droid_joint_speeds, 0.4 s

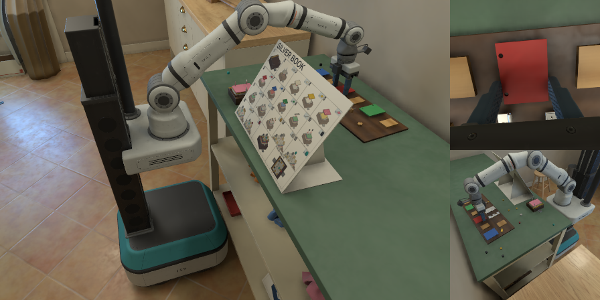R joints 9 46 61 1 68 -14, 748 -103 878, 7 0 -100, 8 -100 1, 55. Torso joints 360. Base. Camera -38 -1033 1506, 23 73 -64, 95 -31 -1

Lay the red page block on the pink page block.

[-0.02, -0.14, 0.06, -0.03, 0.09, 0.05, 0.58, 0.000, 0.000, 0.000, 0.000]
